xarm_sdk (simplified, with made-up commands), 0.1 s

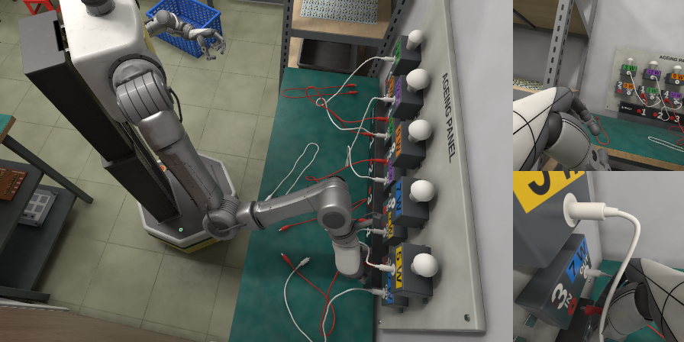R 459 -752 999, 60 -16 -79, -55 -80 -26, 0, tips 18 40 123, 19 63 124, 7 49 68, -12 46 60. L 360 186 940, 17 -84 -52, -90 8 -42, 11, tips 17 -32 122, 18 -70 124, 7 -47 80, -11 -44 71. Base. Camera 142 -787 1868, 15 42 -90, 92 -38 -2
right.set_servo_cartesian([459.0, -752.5, 998.7, -161.8, -34.2, -44.9])
right.set_gripper_position(0)
right.move_thumb(17.9, 40.1, 122.6)
right.move_index(18.6, 63.0, 124.5)
right.move_middle(7.1, 48.6, 67.7)
right.move_ring(-11.6, 46.2, 59.9)
left.set_servo_cartesian([359.6, 185.8, 939.8, -140.7, -47.8, -126.3])
left.set_gripper_position(89)
left.move_thumb(16.5, -31.6, 122.2)
left.move_index(17.8, -70.2, 123.9)
left.move_middle(7.1, -47.1, 79.6)
left.move_ring(-10.8, -43.9, 70.9)
base.move(0.0, 0.0, 0.0)

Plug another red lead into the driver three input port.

right.set_servo_cartesian([460.1, -753.5, 998.2, -161.8, -34.2, -44.8])
right.set_gripper_position(4)
right.move_thumb(19.9, 55.0, 117.4)
right.move_index(21.3, 48.0, 117.2)
right.move_middle(7.1, 47.9, 68.3)
right.move_ring(-11.6, 46.3, 59.8)
left.set_gripper_position(91)
left.move_thumb(16.1, -31.8, 122.2)
left.move_index(17.9, -70.5, 123.0)
left.move_middle(7.1, -47.2, 79.8)
left.move_ring(-10.8, -44.0, 70.8)
